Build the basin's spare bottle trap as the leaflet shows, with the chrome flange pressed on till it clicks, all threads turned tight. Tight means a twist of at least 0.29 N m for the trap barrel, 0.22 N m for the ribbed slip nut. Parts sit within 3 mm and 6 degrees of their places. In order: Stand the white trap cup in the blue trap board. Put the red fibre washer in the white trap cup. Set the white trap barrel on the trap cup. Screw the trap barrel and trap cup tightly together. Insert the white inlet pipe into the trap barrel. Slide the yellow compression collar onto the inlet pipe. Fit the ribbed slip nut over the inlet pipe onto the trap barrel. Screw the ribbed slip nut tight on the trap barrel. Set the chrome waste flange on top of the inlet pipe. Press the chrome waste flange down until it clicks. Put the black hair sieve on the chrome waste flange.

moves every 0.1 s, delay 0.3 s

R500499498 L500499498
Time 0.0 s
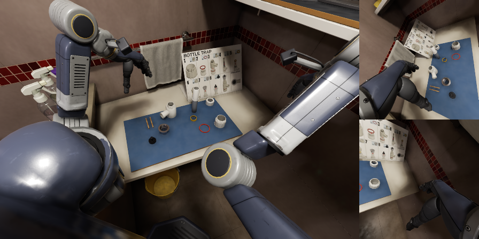C548 R585573332500600500553500585096t515488623i521606624m504606625r487607622l472604602e524572280 L460569359500600500448500415096t515512623i521394624m504394625r487393622l472396602e412584317 E531549

hold
Li501500500r500511501l500502501
Li502500500m501500500r500542494l502524507
Li502500500m502500500r502563467l506554496
Lr503551448l507561468
Ll505539455
Ll501511465
Ll500499484
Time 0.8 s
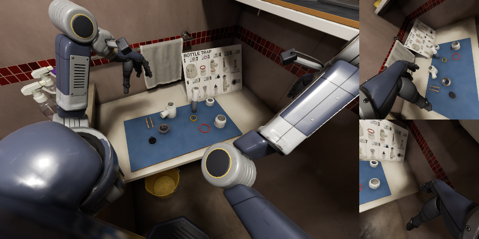C548 R585573332500600500553500585096t515488623i521606624m504606625r487607622l472604602e524572280 L460569359500600500448500415096t515512623i523395624m505394625r488437613l474423609e412584317 E531549

Lr500499495l500499494
Ll501500497
Ri501500500r500489501l500498501
Ri502500500m501500500r500458494l502476507
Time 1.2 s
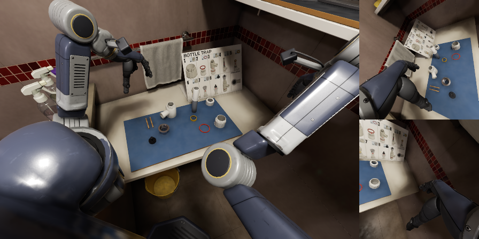C548 R585573332500600500553500585096t515488623i521606624m504606625r487607622l472604602e524572280 L460569359500600500448500415096t515512623i523394624m506394625r490461571l478461563e412584317 E531549

Ri502500500m502500500r502437467l506446496
Rm502500500r503449447l507439468
Rr502477457l505461455
Rl501489465
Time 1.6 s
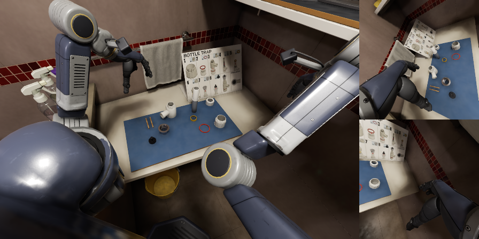C548 R585573332500600500553500585096t515488623i522605624m504606625r487590622l472598605e524572280 L460569359500600500448500415096t515512623i523394624m506394625r490460566l479461560e412584317 E531549

Rr500500496l500500486
Rr500500498l500502495 L501499499
Rr500500498l500501497 L506496501e498494502
Rr500500498 L514491503e497485506
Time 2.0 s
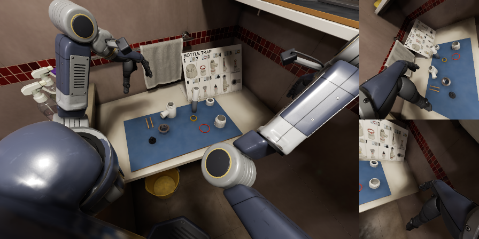C548 R585573332500600500553500585096t515488623i523606624m506606625r490540571l479538566e524572280 L460569359500600500448500415096t515512623i523394624m506394625r490460566l479461560e412584317 E531549

Rr500500498l501500498 L524486507e496472510
R501500499r500500498 L534480511e496459513
L539477512e498451513
Rr500501499 L540477512e503447512
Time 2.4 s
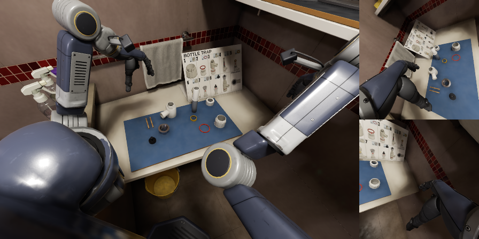C548 R585573332500600500553500585096t515488623i523606624m506606625r490540569l478539561e524572280 L463568360500600500448500415096t515512623i523394624m506394625r490460566l479461560e412580319 E531549

Rr500501499 L540477513e512455515
L539477513e525466519
L534480511e528477518
L526485508e521484512
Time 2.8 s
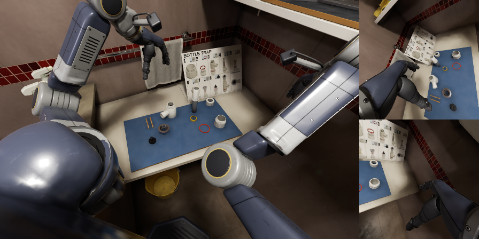C548 R585573332500600500553500585096t515488623i523606624m506606625r490540567l479539560e524572280 L479559366499600499448499415096t515512623i523394624m506394625r490460566l479461560e411559324 E531549

R500499498 L515490504e514490507
L505495500
hold
hold
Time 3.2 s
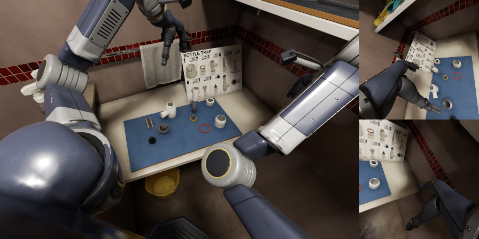C548 R585573332500600500553500585096t515488623i523606624m506606625r490540566l479539560e523572280 L494550372500600499448499415096t515512623i523394624m506394625r490460566l479461560e421547331 E531549

hold
hold
hold
L501499497
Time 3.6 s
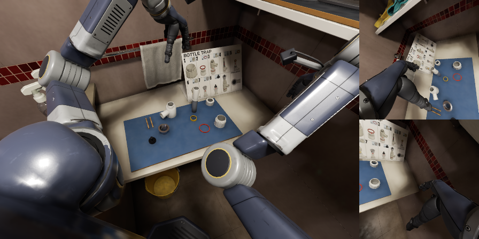C548 R585573332500600500553500585096t515488623i523606624m506606625r490540566l479539560e524571280 L495549372500600500448500415096t515512623i523394624m506394625r490460566l479461560e423546332 E531549

L501499496
L501499497
hold
hold
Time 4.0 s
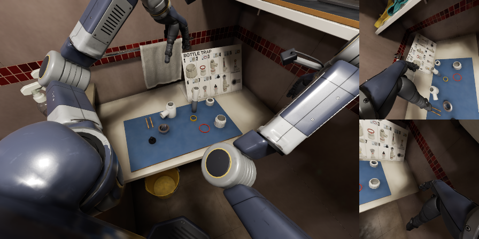C548 R585573332500600500553500585096t515488623i523606624m506606625r490540566l479539560e524571280 L495549372500600500448500415096t515512623i523394624m506394625r490460566l479461560e422546332 E531549

hold
Le508508505
Le513515508
Le512514507
hold
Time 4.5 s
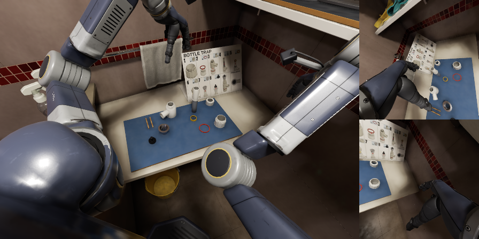C548 R585573332500600500553500585096t515488623i523606624m506606625r490540566l479539560e524572280 L495549372500600500448500415096t515512623i523394624m506394625r490460566l479461560e423546332 E531549

hold
hold
hold
B500499503
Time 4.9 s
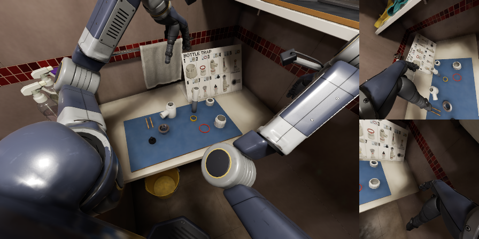C548 R585573332500600500553500585096t515488623i523606624m506606625r490540566l479539560e523572280 L495549372500600500448500415096t515512623i523394624m506394625r490460566l479461560e427551334 E531549

B501498510
B501497520
B502495531
B503493540
B503491548
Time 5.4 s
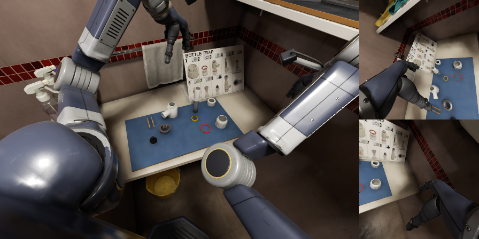C548 R585573332500600500553500585096t515488623i523606624m506606625r490540566l479539560e524572280 L495549372500600500448500415096t515512623i523394624m506394625r490460566l479461560e427551335 E531549

B503490556
B504489563
B505488568
B505487572
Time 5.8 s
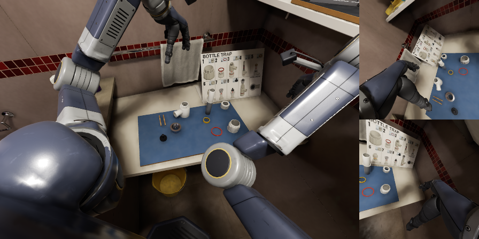C548 R585573332500600500553500585096t515488623i523606624m506606625r490540566l479539560e524572279 L495549372500600500448500415096t515512623i523394624m506394625r490460566l479461560e429551336 E531549

B505487575
B506486577
B506486577
B505487576
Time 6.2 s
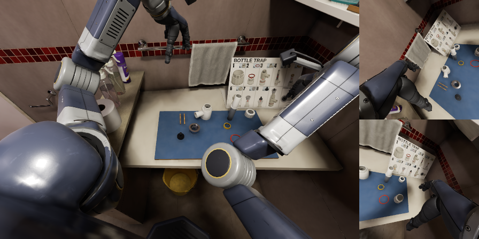C548 R585573332500600500553500585096t515488623i523606624m506606625r490540566l479539560e524572279 L495549372500600500448500415096t515512623i523394624m506394625r490460566l479461560e429551336 E531549

B505487574
B505488570
B504489565
B504490559
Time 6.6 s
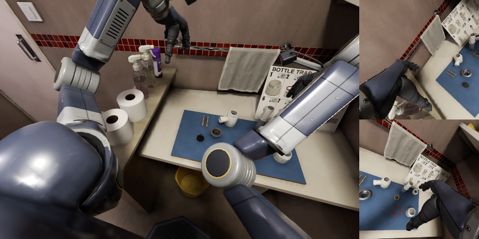C548 R585573332500600500553500585096t515488623i523606624m506606625r490540566l479539560e524572279 L495549372500600500448500415096t515512623i523394624m506394625r490460566l479461560e429551336 E531549

B504490552
B503492543
B502494534
B501496525
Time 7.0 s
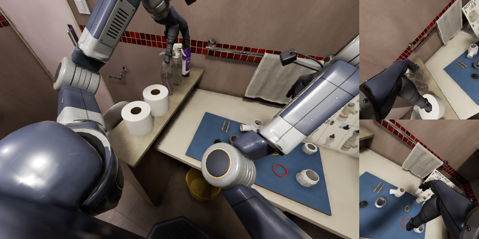C548 R585573332500600500553500585096t515488623i523606624m506606625r490540566l479539560e524572279 L495549372500600500448500415096t515512623i523394624m506394625r490460566l479461560e428551336 E531549

B501497515
hold
hold
hold
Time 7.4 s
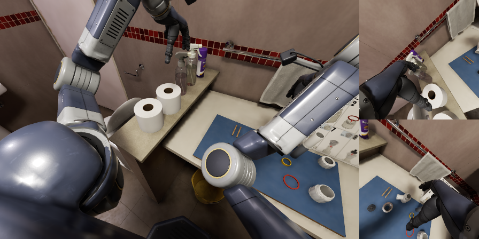C548 R585573332500600500553500585096t515488623i523606624m506606625r490540566l479539560e524572280 L495549372500600500448500415096t515512623i523394624m506394625r490460566l479461560e427551335 E531549

hold
hold
hold
R500500498 L501500498
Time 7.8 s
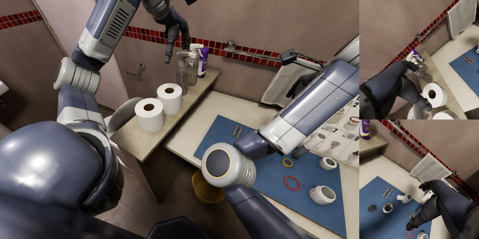C548 R585573332500600500553500585096t515488623i523606624m506606625r490540566l479539560e523572280 L495549372500600500448500415096t515512623i523394624m506394625r490460566l479461560e427551334 E531549

Re500499498 Le499499500
Re499497497 Le498498499
Re498496496 Le497498498
Re498496496 Le497497498
R501500499e498494495 Le496496498
Re498494494 Le496496497
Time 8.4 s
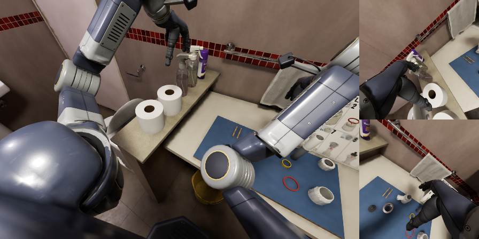C548 R585576332500600500553500585096t515488623i523606624m506606625r490540566l479539560e523574279 L495552372500600500448500415096t515512623i523394624m506394625r490460566l479461560e426553334 E531549

Re498494494 Le496496497
R500500498e498495495 Le497496497
Re499495496 L500499498e498496498
Re500495497 Le499497498
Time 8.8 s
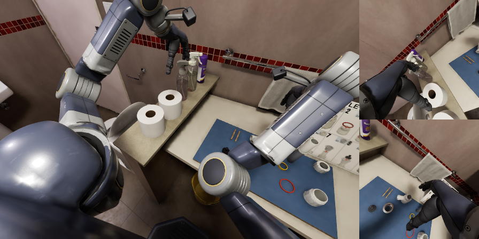C548 R585584332500600500553500585096t515488623i523606624m506606625r490540566l479539560e522579277 L495560372500600500448500415096t515512623i523394624m506394625r490460566l479461560e424559333 E531549

R501499498 L500498499
hold
hold
hold
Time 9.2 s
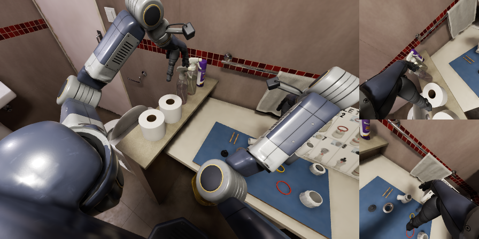C548 R585590332500600500553500585096t515488623i523606624m506606625r490540566l479539560e521583275 L495567372500600500448500415096t515512623i523394624m506394625r490460566l479461560e423564332 E531549

hold
E495500
E475502
E443504
R500499499 E410506
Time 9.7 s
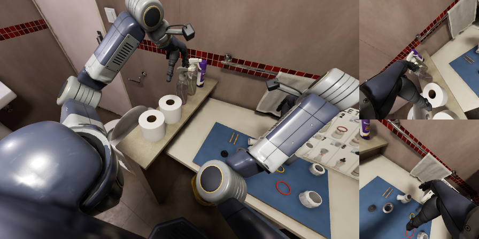C548 R585591332500600500552500585096t515488623i523606624m506606625r490540566l479539560e521583275 L495567372500600500448500415096t515512623i523394624m506394625r490460566l479461560e423564332 E531549

E387508
E378508
E386508
E410506
